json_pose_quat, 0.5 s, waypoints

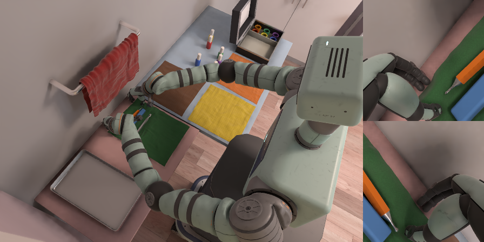R 628 -103 12, 0 0 -100, 99 13 0, 33, tips 12 16 104, 18 62 105, 4 61 105. L 631 71 12, 0 0 -100, -99 15 0, 31, tips 12 -17 104, 18 -61 105, 4 -61 105. Base. Camera 219 419 969, 16 -49 -86, -87 -48 11
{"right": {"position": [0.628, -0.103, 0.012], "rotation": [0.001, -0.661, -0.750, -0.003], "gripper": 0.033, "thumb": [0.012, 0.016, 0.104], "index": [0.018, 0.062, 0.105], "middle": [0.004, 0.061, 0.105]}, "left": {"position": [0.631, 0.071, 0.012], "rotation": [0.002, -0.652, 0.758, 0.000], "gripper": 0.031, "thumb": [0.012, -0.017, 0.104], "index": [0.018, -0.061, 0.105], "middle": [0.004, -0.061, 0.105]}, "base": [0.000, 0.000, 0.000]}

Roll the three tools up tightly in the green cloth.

{"right": {"position": [0.624, -0.102, 0.009], "rotation": [-0.007, -0.661, -0.750, -0.010], "gripper": 0.019, "thumb": [0.013, 0.021, 0.105], "index": [0.018, 0.052, 0.105], "middle": [0.004, 0.053, 0.105]}, "left": {"position": [0.626, 0.071, 0.009], "rotation": [0.010, -0.652, 0.758, -0.011], "gripper": 0.018, "thumb": [0.012, -0.023, 0.104], "index": [0.018, -0.053, 0.105], "middle": [0.004, -0.053, 0.105]}, "base": [-0.001, 0.000, 0.000]}
